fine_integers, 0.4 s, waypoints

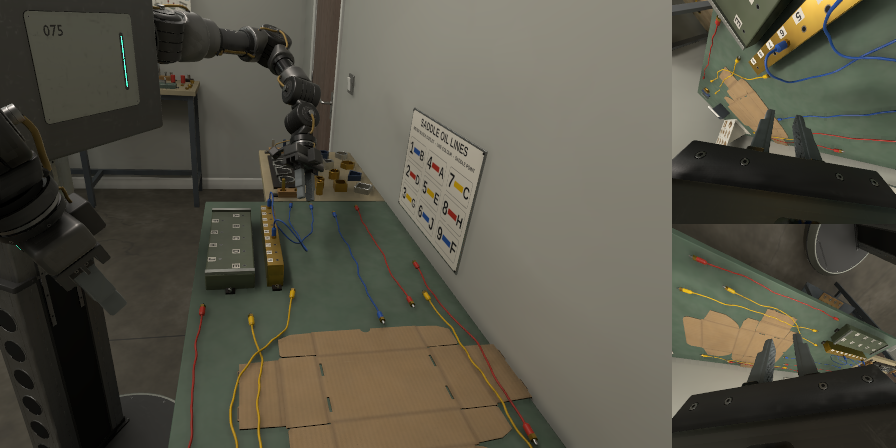R 442 -324 1188, 14 38 -91, -94 34 0, 26. L 427 320 1069, 33 -57 -75, 35 81 -46, 27. Base. Camera 791 -626 1496, -25 86 -44, 94 32 9
44245,-32376,118834,-15915,22763,3369,2582,42723,31962,106927,3425,25710,-7718,2653,0,0,0

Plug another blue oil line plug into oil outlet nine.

44171,-32395,118853,-15913,22752,3378,2582,48674,28012,105146,-5520,27284,-9008,2653,-5,0,-6
